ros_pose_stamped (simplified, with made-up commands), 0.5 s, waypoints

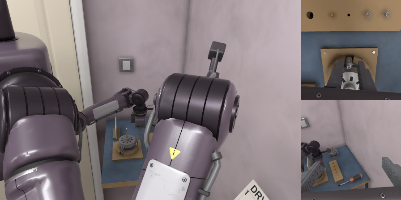R 427 -248 504, 70 63 -33, 66 -75 -3, 110. L 539 197 95, -1 0 -100, -55 -84 0, 24. Base. Camera 48 -554 707, 54 73 -42, 81 -59 1
right_pose: {position: {x: 0.4267, y: -0.2480, z: 0.5041}, orientation: {x: -0.766, y: -0.283, z: -0.536, w: 0.215}}
right_gripper: {position: 0.1100}
left_pose: {position: {x: 0.5388, y: 0.1969, z: 0.0949}, orientation: {x: 0.959, y: -0.285, z: -0.002, w: 0.001}}
left_gripper: {position: 0.0239}
base: {forward: 0.0000, left: 0.0000, turn_left: 0.000}

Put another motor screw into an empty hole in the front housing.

right_pose: {position: {x: 0.4274, y: -0.2471, z: 0.5040}, orientation: {x: -0.766, y: -0.283, z: -0.536, w: 0.215}}
left_pose: {position: {x: 0.5852, y: 0.1460, z: 0.0755}, orientation: {x: 0.835, y: -0.550, z: 0.000, w: 0.001}}
base: {forward: 0.0001, left: 0.0000, turn_left: 0.000}
